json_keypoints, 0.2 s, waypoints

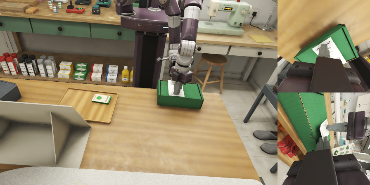R 502 107 904, 92 -7 -37, 37 -3 93, 5. L 598 111 899, 5 0 -100, -74 -67 -4, 0. Base. Camera 1348 -95 1473, -78 2 -62, -3 100 7
{"right": {"points": [390.8, 114.9, 948.6, 497.1, 107.0, 892.1, 506.5, 106.4, 915.4]}, "left": {"points": [591.1, 111.9, 1018.6, 590.3, 104.6, 898.4, 605.1, 118.0, 899.2]}, "base": [0.0, 0.0, 0.000]}

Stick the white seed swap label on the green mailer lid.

{"right": {"points": [390.8, 114.8, 951.8, 495.7, 106.9, 891.8, 507.7, 106.1, 921.8]}, "left": {"points": [591.0, 111.9, 1014.5, 590.3, 104.4, 894.3, 605.1, 117.8, 895.1]}, "base": [-0.2, 0.0, 0.000]}
